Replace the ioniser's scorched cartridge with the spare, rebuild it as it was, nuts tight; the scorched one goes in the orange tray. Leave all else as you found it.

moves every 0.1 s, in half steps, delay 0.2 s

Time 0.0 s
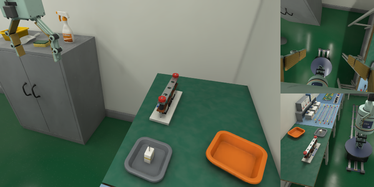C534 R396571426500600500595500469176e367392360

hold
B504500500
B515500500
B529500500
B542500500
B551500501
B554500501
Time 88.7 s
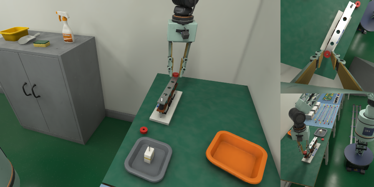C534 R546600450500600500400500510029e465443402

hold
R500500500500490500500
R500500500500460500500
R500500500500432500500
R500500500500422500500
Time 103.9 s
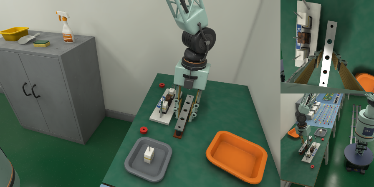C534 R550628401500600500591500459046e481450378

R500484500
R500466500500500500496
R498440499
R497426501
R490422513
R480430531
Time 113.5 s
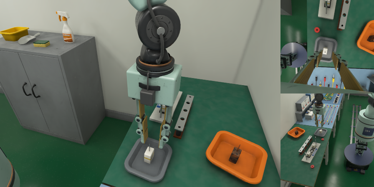C534 R508605347502600500592498462046e456414343

hold
hold
R502520501500502500500
R502542501500506500500
R502560501500506500500
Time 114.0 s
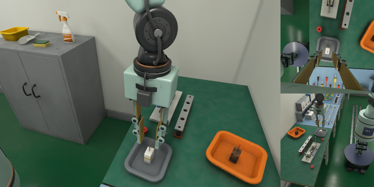C534 R508607347500600500592500461046e457416344

R500564500500506500500
R502554501
R502536501
R497516501
R500504500
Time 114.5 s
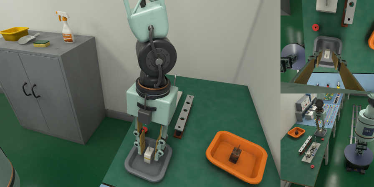C534 R508621347499600500590501457046e468426345

hold
R500498500500500500460
R500500500500500500460
R500500500500500500460
R500500500500500500460
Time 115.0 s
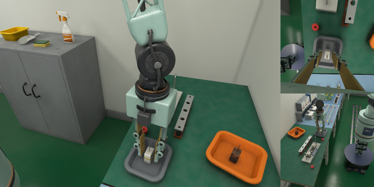C534 R508622347500600500591500457044e469426345

R500500500500500500468
hold
hold
hold
R500480500
R499458502
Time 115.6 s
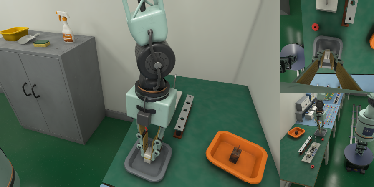C534 R508622347500600500590500457022e469426345

R502428510
R510410524
R516404548
R526414572
R533432592
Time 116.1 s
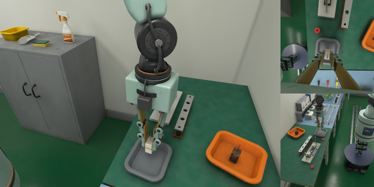C534 R509605351500600500590499457022e454413347

R537444603502498501500
R540460610
R540472615
R541486618
R541496618
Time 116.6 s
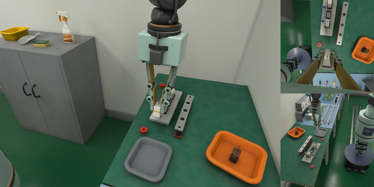C534 R519588377499600498591500458022e449411362

R541510618
R540524615505498498500
R538544610
R536562600
R529584580
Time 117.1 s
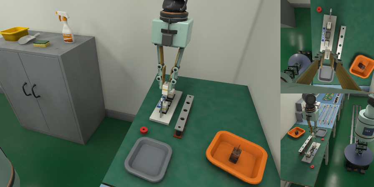C534 R530590408499600498591500459022e456422380

R519592558
R510582533
R503558512
R499538502
R500524500
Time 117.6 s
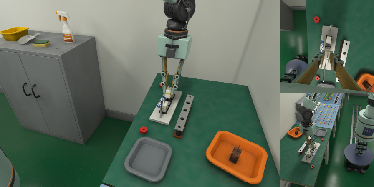C534 R535611424499600499591501459022e466437391

R500512500
hold
hold
hold
R500508500
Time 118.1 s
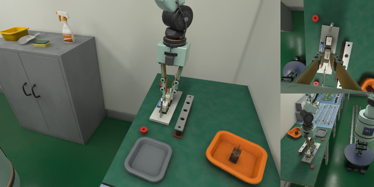C534 R535615424500600500591500459022e468439391

R500516500
R500522500
R500518500
R502510501
hold
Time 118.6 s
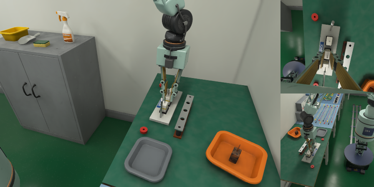C534 R535619424500600500591500459023e469441392

hold
R500502500500500500519
hold
hold
hold
hold
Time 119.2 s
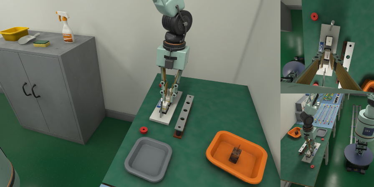C534 R535619424500600500591500459026e469442393

hold
hold
hold
R500484500
R500462500500500500504
R502434496
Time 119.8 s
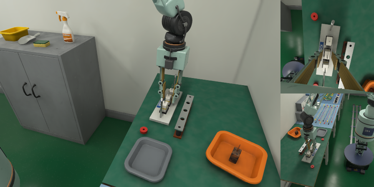C534 R535618424500600500591500459042e469441392

R506422492
R515434480
R523458466
R535492448
R543516434
